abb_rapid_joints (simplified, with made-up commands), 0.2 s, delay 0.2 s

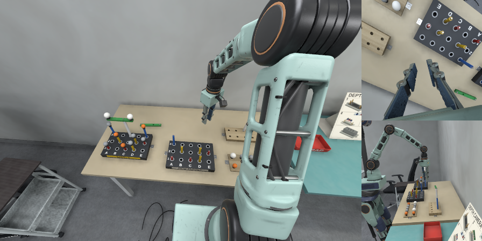R joints 4 29 10 102 -5 50 -36, 516 33 215, -1 1 -100, -70 72 1, 28. Torso joints 422. Base. Camera -1 140 758, 67 5 -74, 7 -100 0
MoveAbsJ [3.8,28.8,9.5,102.2,-5.4,49.8,-36.1], v10, fine, tool0;
g_MoveTo 28.5;
Set_torso [422.4];
Set_base [0.0,0.0,0.0];

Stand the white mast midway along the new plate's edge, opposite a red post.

MoveAbsJ [13.2,32.6,8.1,94.4,-5.2,53.7,-47.4], v300, fine, tool0;
Set_base [-0.1,0.2,0.0];
